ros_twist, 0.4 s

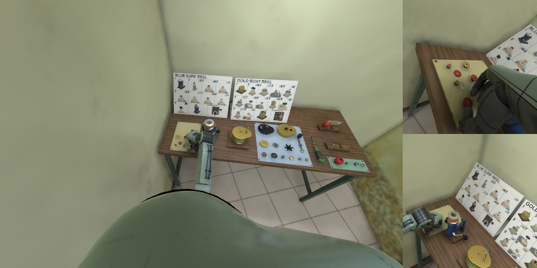R 637 -141 16, 3 1 -100, 98 20 3, 16, tips 22 31 128, 23 81 131, 8 52 90, -13 48 80. Camera 100 -23 884, 57 -19 -80, -31 -95 0

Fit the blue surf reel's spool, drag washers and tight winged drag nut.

twist: {linear: {x: 0.000, y: 0.000, z: -0.006}, angular: {x: 0.00, y: 0.00, z: 0.00}}
gripper: {position: 0.012}
thumb: {thumb_x: 0.000, thumb_y: 0.010, thumb_z: 0.000}
index: {index_x: 0.000, index_y: -0.011, index_z: 0.001}
middle: {middle_x: 0.000, middle_y: 0.000, middle_z: 0.000}
ring: {ring_x: 0.000, ring_y: 0.000, ring_z: 0.000}
